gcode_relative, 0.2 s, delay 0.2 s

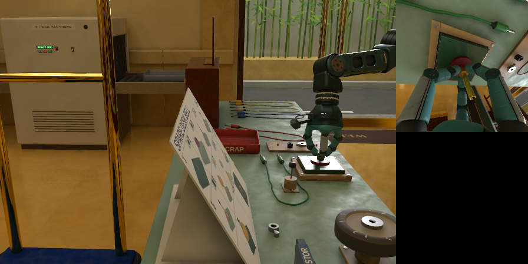R 567 -201 937, -24 -13 -96, -84 -47 27, 13, tips 0 -12 151, 14 8 153, -14 8 151. Base. Camera 1565 260 1323, -69 -66 -29, -69 73 0

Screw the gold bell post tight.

G91 G1 X-0.1 Y0.2 Z0.4 A0.0 B0.0 C-12.5 S0.1
M100 (thumb) 0.0 -1.5 0.7
